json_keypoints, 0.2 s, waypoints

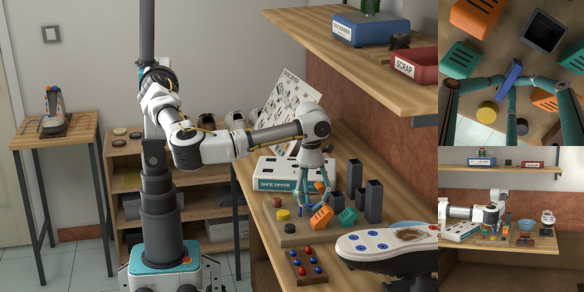R 505 -504 59, 0 0 -100, 9 -100 0, 13, tips 0 -17 199, 9 6 199, -7 6 199. Base. Camera 203 -1986 888, 2 92 -38, 100 -5 -5
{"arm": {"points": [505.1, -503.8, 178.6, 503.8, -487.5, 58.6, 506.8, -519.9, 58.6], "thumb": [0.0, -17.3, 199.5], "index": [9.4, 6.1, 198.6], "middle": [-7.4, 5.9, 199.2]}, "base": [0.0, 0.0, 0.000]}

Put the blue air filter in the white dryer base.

{"arm": {"points": [504.8, -503.8, 181.8, 503.9, -491.0, 61.8, 506.2, -516.3, 61.8], "thumb": [0.0, 3.6, 191.5], "index": [-10.2, -6.8, 189.2], "middle": [11.4, -8.2, 189.2]}}
